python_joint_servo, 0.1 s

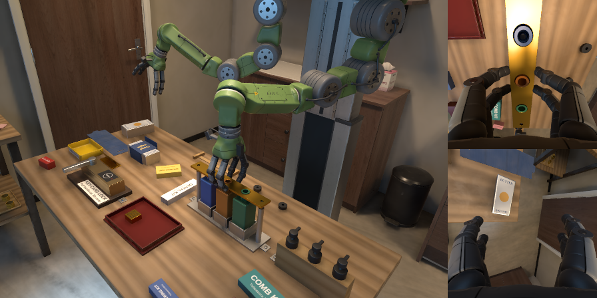R joints 62 -2 50 74 39 -116 57, 337 -674 1061, 22 -41 -88, 12 -89 44, 126, tips 18 -74 147, 18 74 147, -18 74 147, -18 -74 147. L joints -16 4 66 28 42 -123 59, 554 59 973, 0 1 -100, -100 1 0, 36, tips 18 26 146, 18 -27 146, -18 -26 146, -18 26 146. Torso joints 815. Base. Camera 1131 599 1496, -63 -62 -47, -71 71 3
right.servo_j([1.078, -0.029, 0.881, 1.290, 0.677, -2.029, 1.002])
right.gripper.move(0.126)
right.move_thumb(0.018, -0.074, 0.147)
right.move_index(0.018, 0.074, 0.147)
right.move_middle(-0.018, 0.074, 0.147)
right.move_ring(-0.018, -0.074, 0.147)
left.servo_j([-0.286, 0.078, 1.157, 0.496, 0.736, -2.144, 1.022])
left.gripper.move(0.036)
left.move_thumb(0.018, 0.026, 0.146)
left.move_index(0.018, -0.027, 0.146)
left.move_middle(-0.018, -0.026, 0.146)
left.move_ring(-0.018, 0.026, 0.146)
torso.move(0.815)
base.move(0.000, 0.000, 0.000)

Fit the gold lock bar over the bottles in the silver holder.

left.servo_j([-0.285, 0.076, 1.147, 0.501, 0.728, -2.131, 1.014])
left.gripper.move(0.021)
left.move_thumb(0.018, 0.010, 0.141)
left.move_index(0.018, -0.004, 0.139)
left.move_middle(-0.018, -0.002, 0.137)
left.move_ring(-0.018, 0.003, 0.138)
